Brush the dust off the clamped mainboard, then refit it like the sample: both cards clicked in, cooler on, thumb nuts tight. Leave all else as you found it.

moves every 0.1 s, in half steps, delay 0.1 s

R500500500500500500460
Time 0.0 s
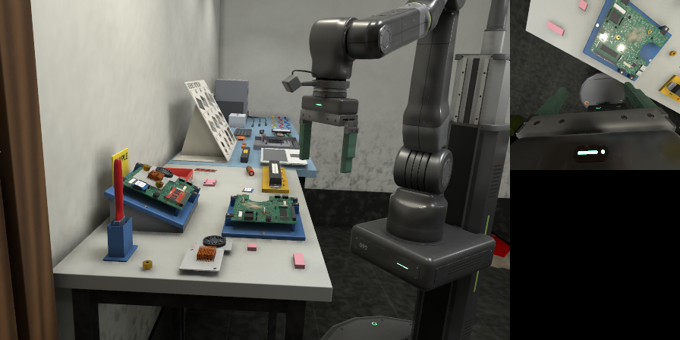C514 R537546441500600500447500585110e604452494

R485498493496504505460
R458496479493510512460
R430494466490516520500
R406494454486520527500
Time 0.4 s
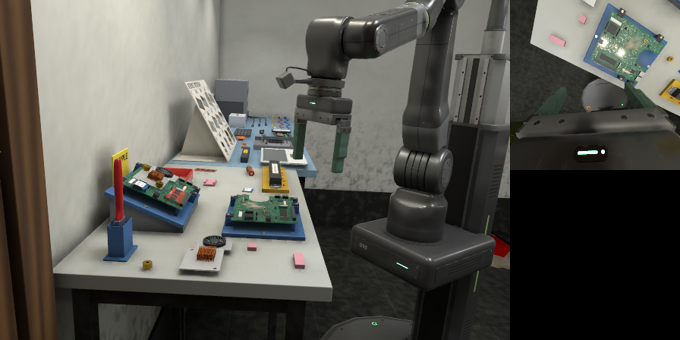C514 R530546438494600497452500588110e603453493

R394492450485522532500
R390490449486524535460
R390488449487524536480
R390488449489524537500
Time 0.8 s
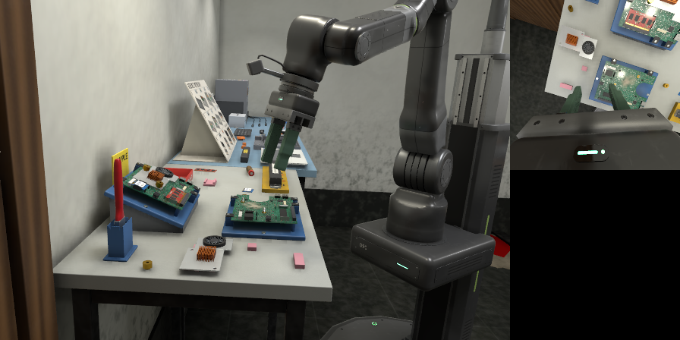C514 R508544427471595490467500595050e596455485

R390488449490524538500
R391486450492524537500
R391486450493524538500
R392486453496524538500
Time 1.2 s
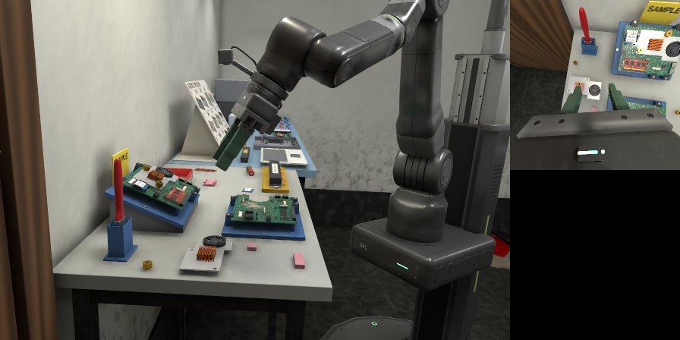C514 R484542416445583492485500599050e586460474

R395486456497522536500
R400488459498520534500
R418498471499516527500
R440514489499508514500
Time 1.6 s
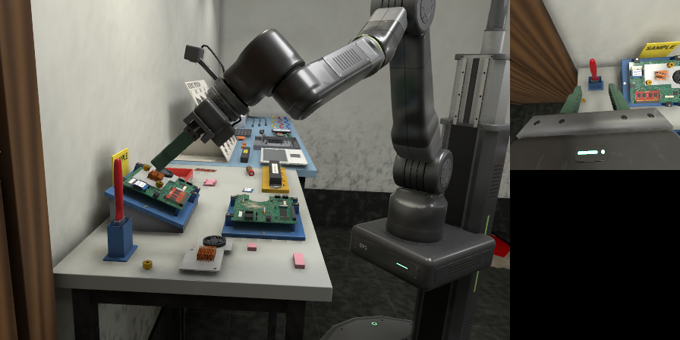C514 R462540406426568501501500600050e573469462

R462518500499502507500
R479512501
R492506501
hold
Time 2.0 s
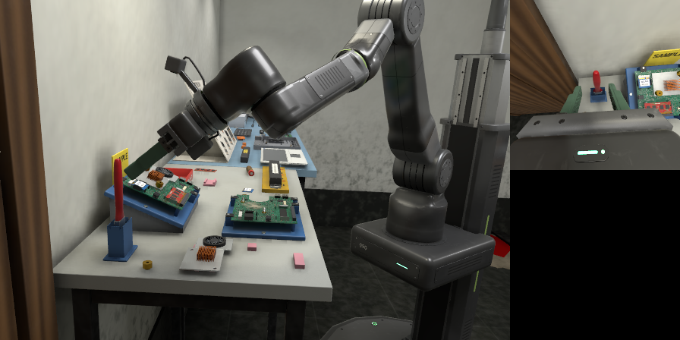C514 R454543405423564503503500600050e567475457

hold
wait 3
R502496504
hold
hold
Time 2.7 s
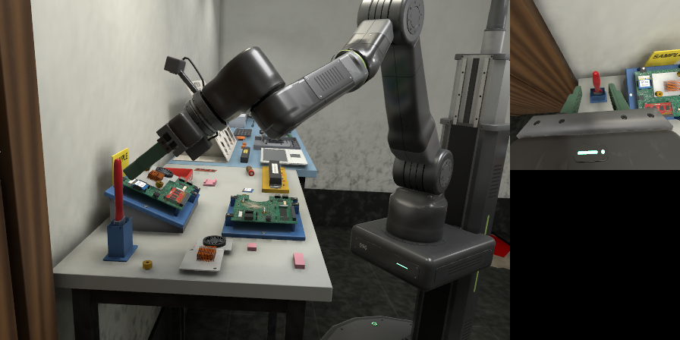C514 R454543406423564503503500600050e566475457

hold
R483514505
R464530507
R455536508
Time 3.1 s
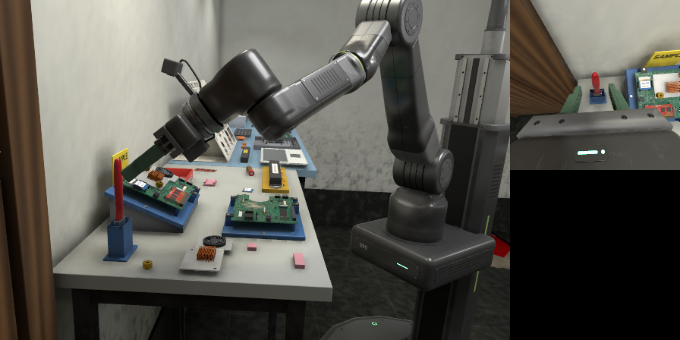C514 R452545406423564503503500600050e565475457

R461532505
R466528504
R472522503
R485512503
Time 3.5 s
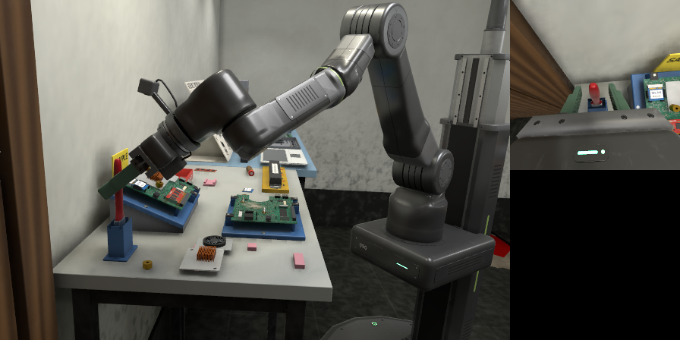C514 R443553407423564503503500600050e558481455

R496502502
hold
R502498501500500500460
R502500501500500500460
R502500501500500500460
hold
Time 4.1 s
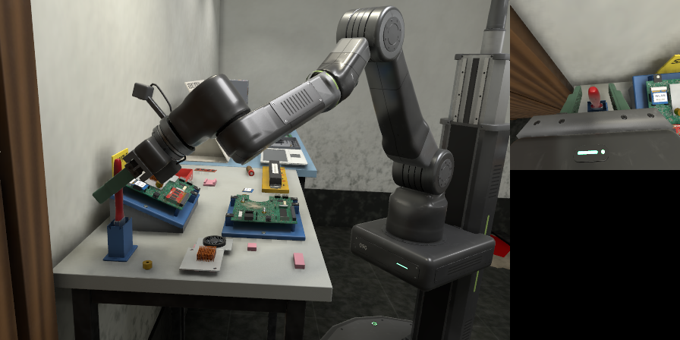C514 R442554407423564503503500600050e556483454

R502498501500500500460
hold
hold
hold
hold
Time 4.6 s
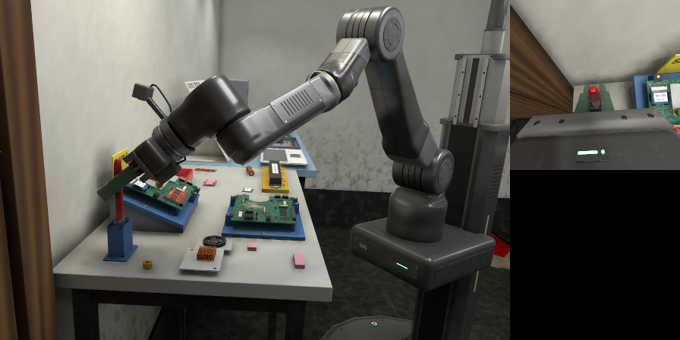C514 R442554407423564503503500600016e556483454

hold
R502468501
R502436501
R505414504
R511414509
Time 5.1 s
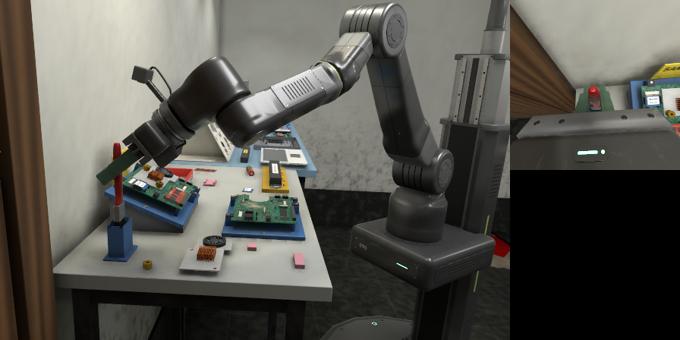C514 R442545407423564503503500600016e558481455

R539432525
R571460543
R591486556
R599504562
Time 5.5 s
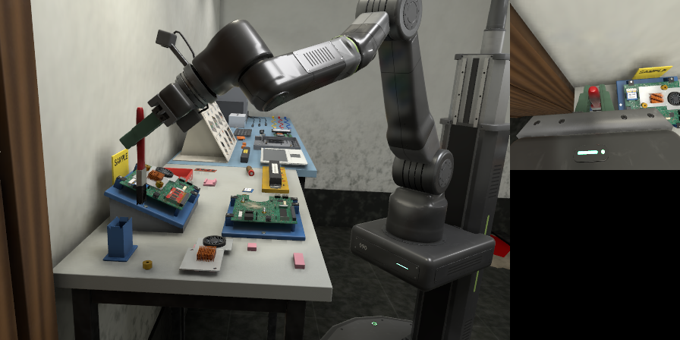C514 R452533413423564502503500600016e567472462

R600512563
R600512563
R600510563
R600510563
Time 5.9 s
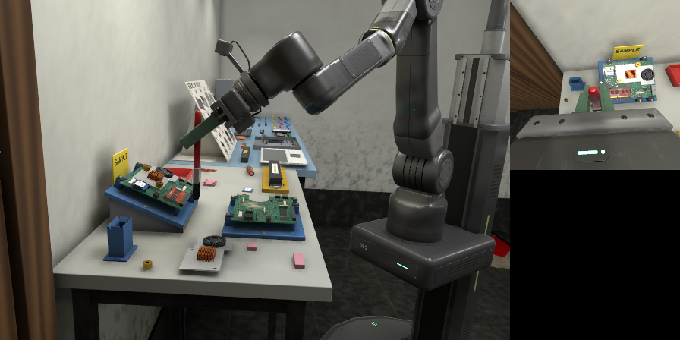C514 R474536427423564502503500600016e582461475

R597512561
R588512556
R569512544
R549514531
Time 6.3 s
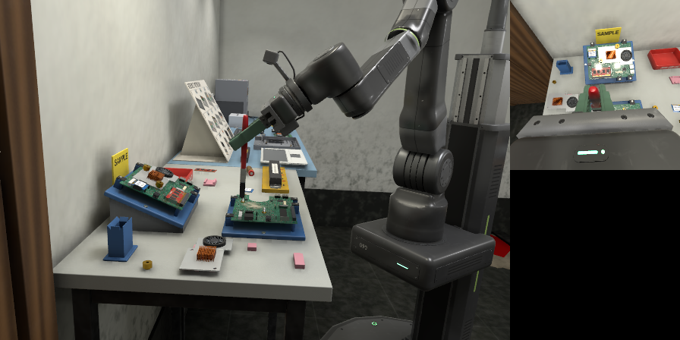C514 R494538440423564502503500600016e597454487

R526518515
R508516506
R499510502
hold
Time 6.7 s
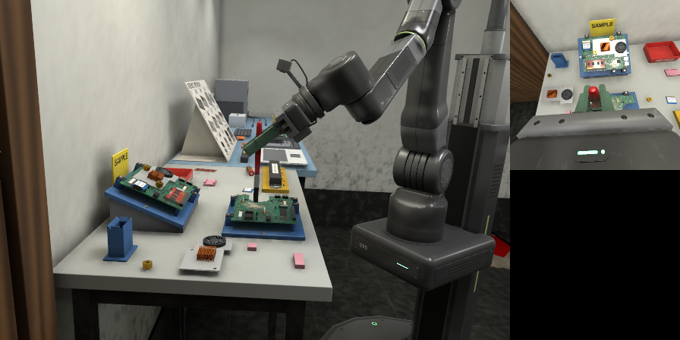C514 R498541443423564503503500600016e600453491

hold
hold
R505506514
R510514526
R512518527
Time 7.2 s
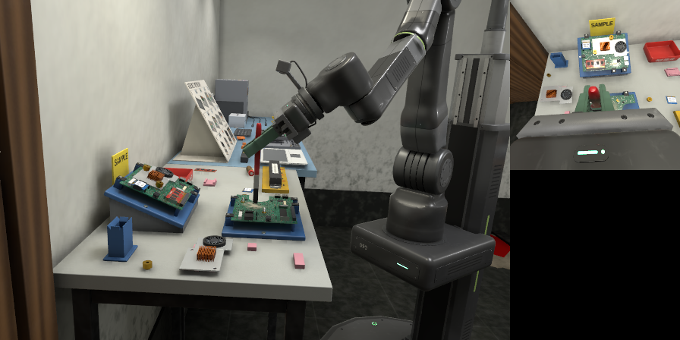C514 R498542444423564503503500600016e600453491

R508518522
R505518514
R501516511
R501510518
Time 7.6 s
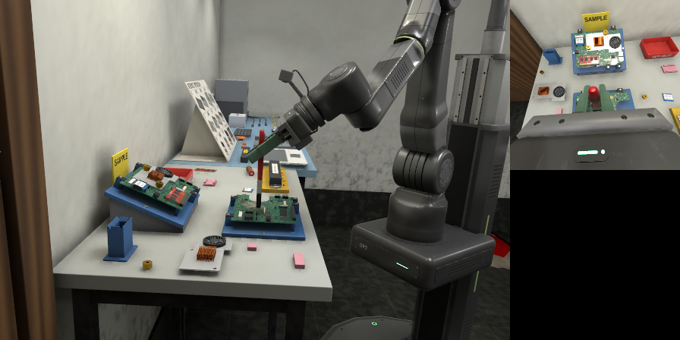C514 R500546448423564503503500600016e600453492

R502504530
R502504540
R502504537
R498504509
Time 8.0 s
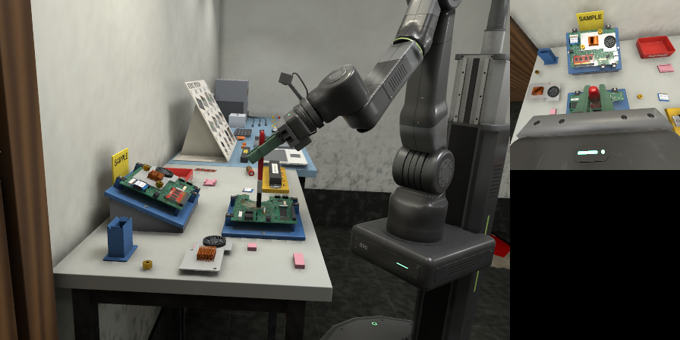C514 R500547454423564502503500600016e602452495

R494504475
R493504457
R496504459
R497504490
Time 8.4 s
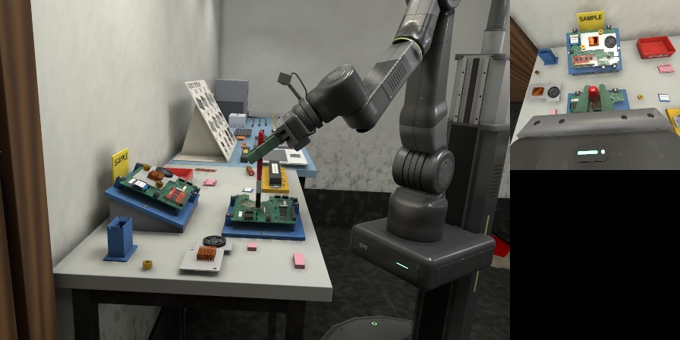C514 R500547451423564503503500600016e600453493

R497504526
R498504544
R501504541
R498504509
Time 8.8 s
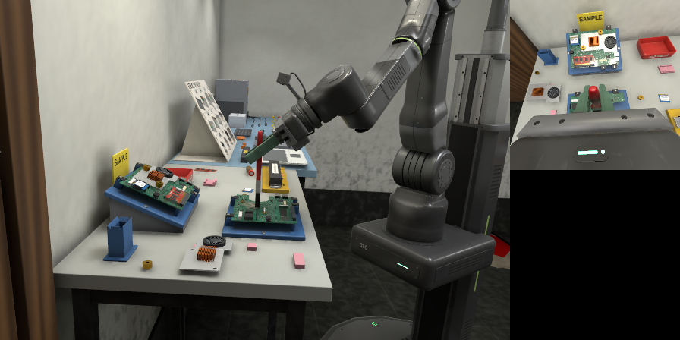C514 R499547454423564502503500600016e601453494

R494504475
R493504457
R495504461
R496504492
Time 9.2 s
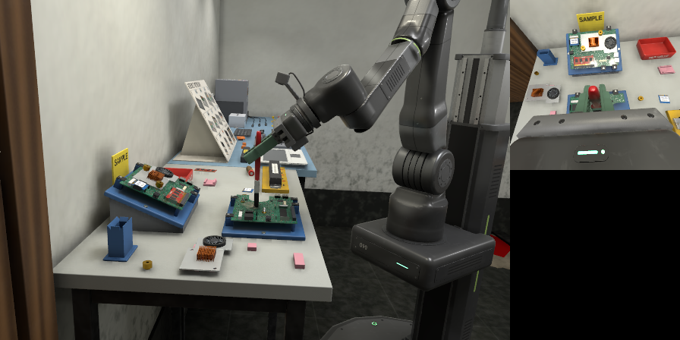C514 R499547451423564503503499600016e600453493

R497504526
R498504544
R501504541
R498504509
